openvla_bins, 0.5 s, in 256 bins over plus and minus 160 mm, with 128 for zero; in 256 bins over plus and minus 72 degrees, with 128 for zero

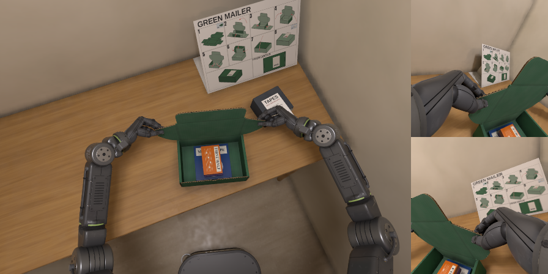R 181 -52 858, -87 27 42, -13 -94 33, 0, tips 13 33 104, 18 44 105, 3 43 106, -11 42 102, -23 40 92. L -147 -25 851, 88 12 47, 5 94 -33, 0, tips 13 -31 105, 19 -41 105, 3 -42 105, -10 -41 103, -23 -40 92. Base. Camera 1788, 0 -34 -94

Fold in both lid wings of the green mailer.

127 144 127 128 137 152 0 127 127 129 128 128 128 128 128 128 128 128 128 128 128 128 132 144 126 128 120 105 0 129 127 128 128 128 128 128 127 129 128 128 128 128 128 128 128 128 128
